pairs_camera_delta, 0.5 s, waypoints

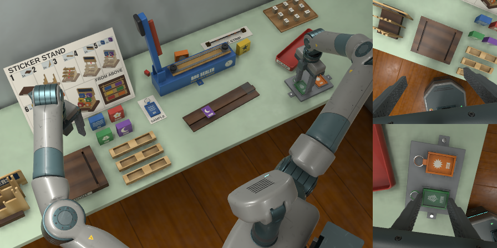R 467 -158 2085, 1 55 83, 48 73 -49, 56. L -367 73 1608, 1 56 83, 55 -70 46, 128. Base. Camera 1692, -1 -55 -83

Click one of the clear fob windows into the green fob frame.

R: position x=+0 y=-1 z=-2 rotation rx=+0.4 ry=-0.1 rz=-0.1 grip=-27 | L: position x=+0 y=+0 z=+0 rotation rx=-0.3 ry=-0.2 rz=+0.2 | base forward=+0 left=-1 turn_left=+0.0
